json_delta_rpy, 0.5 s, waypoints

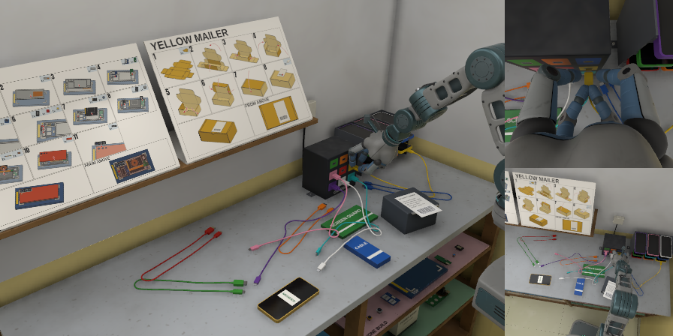R 720 42 101, 58 10 -81, -44 -80 -41, 20, tips 0 -30 157, 31 0 157, 0 9 156, -9 0 156. Base. Camera -368 1014 854, 78 -41 -47, -47 -88 -1

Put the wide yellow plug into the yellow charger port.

{"arm": {"position": {"x": 2.9, "y": 1.1, "z": 0.2}, "rotation": {"roll": 0.0, "pitch": -0.1, "yaw": 0.0}, "grip": 0.03, "thumb": {"thumb_x": 0.0, "thumb_y": -0.1, "thumb_z": 0.5}, "index": {"index_x": 0.1, "index_y": 0.0, "index_z": 0.0}, "middle": {"middle_x": -1.0, "middle_y": -6.6, "middle_z": -3.3}, "ring": {"ring_x": 7.0, "ring_y": 1.0, "ring_z": -4.0}}}
